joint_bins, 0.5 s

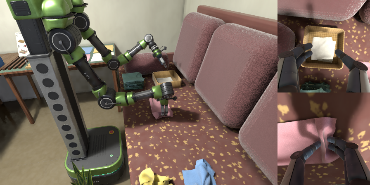R joints 6 16 86 41 -101 95, 566 -202 718, 0 0 -100, -5 -100 0, 16, tips 0 -15 146, 12 17 146, -12 18 146. L joints 7 22 100 43 -95 87, 679 208 883, 50 0 -87, 1 -100 0, 60, tips 0 39 145, 12 -38 146, -12 -38 146. Torso joints 519. Base. Camera 322 -1043 1454, 9 83 -55, 99 -14 -5

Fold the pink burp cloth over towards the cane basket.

128 128 128 128 128 128 0 128 133 128 128 123 128 128 124 128 128 128 128 128 128 128 122 128 128 128 128 128 128 128 128 128 128 128 128 128
